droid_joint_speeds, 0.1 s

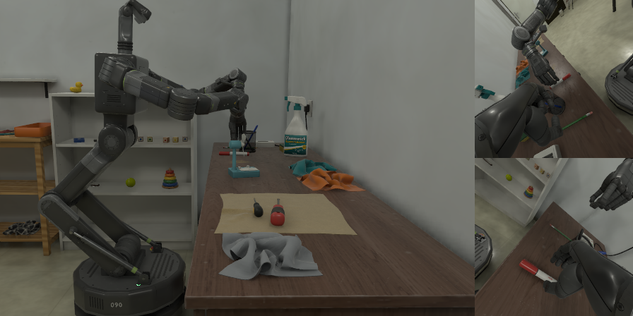R joints 70 30 -72 85 93 -65 -41, 491 -40 863, 0 0 -100, 3 100 0, 40, tips 15 20 125, 21 75 125, 4 75 126, -12 76 122, -28 77 109. L joints 64 36 -40 85 91 -94 -49, 501 171 962, 0 0 -100, -1 100 0, 9, tips 17 -30 106, 18 -64 108, 6 -44 74, -10 -40 66, -22 -39 60. Torso joints 276. Base. Camera 451 -1743 1108, 3 98 -18, 100 -3 1

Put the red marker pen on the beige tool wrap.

[0.00, 0.00, 0.00, 0.00, 0.00, 0.00, 0.00, 0.58, 0.000, 0.000, 0.000, 0.000, 0.000, 0.000, 0.000, 0.000, 0.000, 0.000, 0.000, 0.000, 0.000, 0.000, 0.000, -0.02, 0.00, 0.00, 0.01, -0.01, 0.02, -0.01, 0.90, 0.000, 0.000, 0.000, 0.000, 0.000, 0.000, 0.000, 0.000, 0.000, 0.000, 0.000, 0.000, 0.000, 0.000, 0.000, 0.000, 0.000, 0.000, 0.00]
